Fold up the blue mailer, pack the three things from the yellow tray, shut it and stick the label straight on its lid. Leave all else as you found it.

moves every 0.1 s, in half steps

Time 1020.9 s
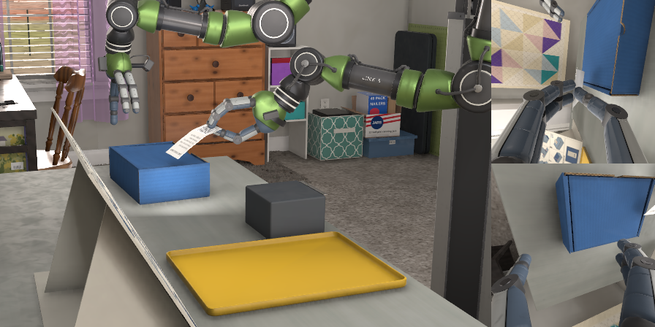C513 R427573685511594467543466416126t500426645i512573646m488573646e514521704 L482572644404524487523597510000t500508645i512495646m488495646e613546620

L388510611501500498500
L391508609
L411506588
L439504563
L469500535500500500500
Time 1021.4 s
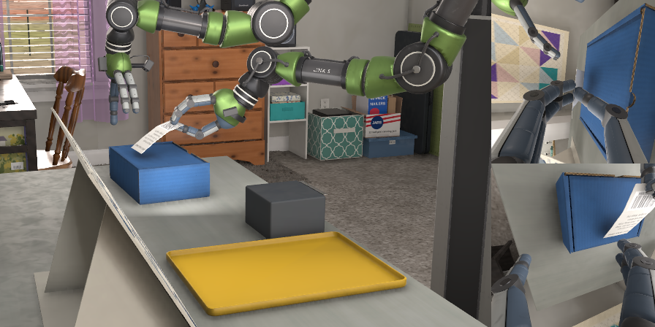C513 R427574685511594467543466416126t500426645i512573646m488573646e514521704 L461575664404525487523597511000t500508645i512495646m488495646e589539633

L489498514
hold
hold
hold
hold
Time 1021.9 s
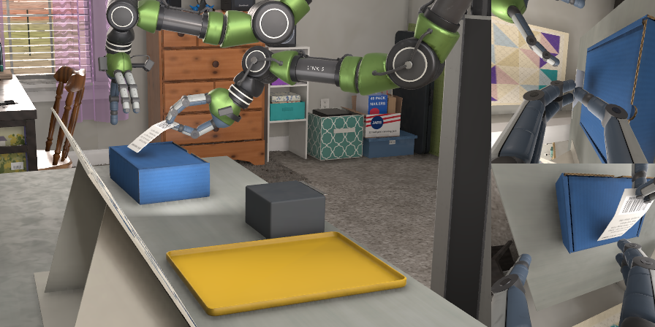C513 R428573685511594467543466416126t500426645i512573646m488573646e514522704 L459574666404525487523597510000t500508645i512495646m488495646e587537634

R517516485 L502520497505500492500i500505497m500504498
R532534468 L504540498511500483500
R544554457 L507550497513500475500
R544562457 L507546500513500472500
R538570462 L509536501514500471500
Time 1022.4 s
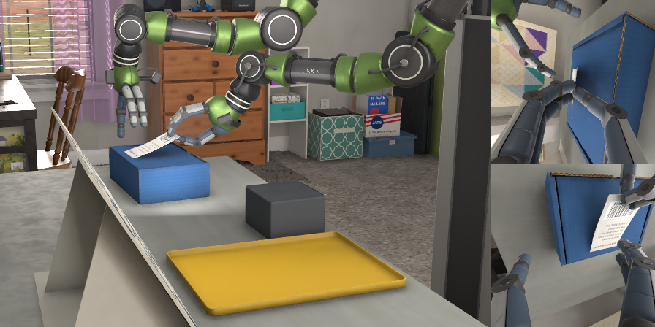C513 R433582679511594467543466416126t500426645i512573646m488573646e519525702 L460582666408537489535592517000t500508645i512495646m488495646e584536634

R529574469 L506526502513500472500
R519570477500502500500 L506516502510500480500
R512560484
R509552494
R506542499500502500500 L503498499t500495498i500504499m500504499
